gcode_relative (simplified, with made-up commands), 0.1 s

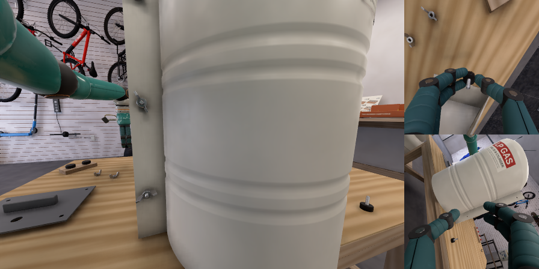R 450 -284 817, -1 100 -1, 36 1 93, 40, tips 0 -29 146, 12 28 147, -12 28 146. L 479 713 719, 2 1 -100, 38 92 2, 11, tips 0 13 145, 12 -14 146, -12 -16 146. Base. Head 34 7. Camera 160 52 846, 82 56 -13, 56 -83 0

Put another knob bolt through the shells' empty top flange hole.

T1 G91 G1 X0.0 Y0.0 Z0.0 A0.0 B0.0 C0.0 S39.6
T2 G91 G1 X-0.1 Y-0.3 Z11.3 A0.0 B0.0 C0.0 S0.0
